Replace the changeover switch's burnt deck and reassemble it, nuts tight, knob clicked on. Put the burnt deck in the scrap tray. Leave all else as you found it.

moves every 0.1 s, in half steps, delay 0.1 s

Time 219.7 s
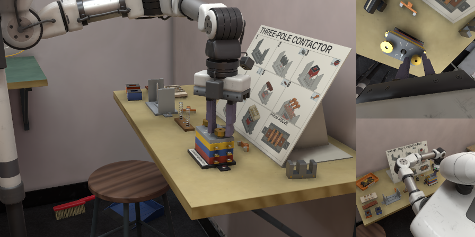C519 R522587481500600499590499457032e484521565

R500500500500472500500
hold
R500500500500500500482
hold
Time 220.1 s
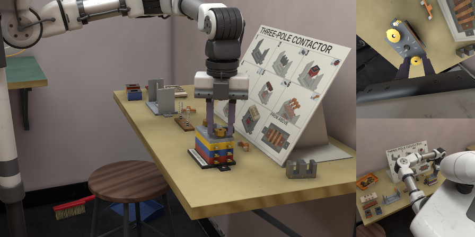C519 R521587481500600499599499487032e484520565

hold
hold
hold
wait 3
R500500500500548500500
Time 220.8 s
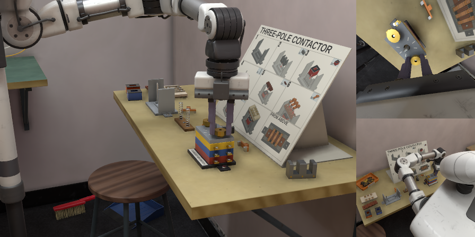C519 R522587481500600499599499487024e484520564

R500500500500594500500
R498500499500614500500
R498500499500616500500
R497500501500616500500
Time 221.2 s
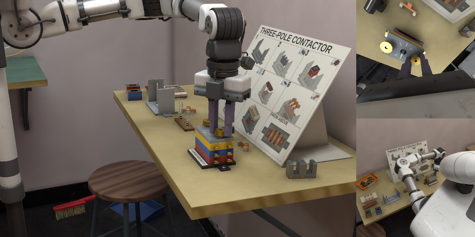C519 R522587481500600499579499439024e485522564

R497500501499616497500
R497500501499618497500
R497500503498618499500
R497500503500616500500
